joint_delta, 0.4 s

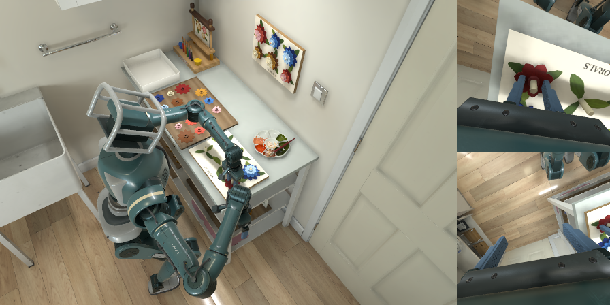R joints 113 81 -92 124 -75 104 -135, 331 -337 183, 0 1 -100, -1 100 1, 110. L joints 86 2 -93 82 87 -87 96, 429 -70 37, 0 0 -100, -27 96 0, 34. Torso joints 310. Base. Camera 56 -840 1335, 26 57 -78, 92 -39 2

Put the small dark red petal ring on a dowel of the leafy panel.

L514501515504512483501500 B500500500
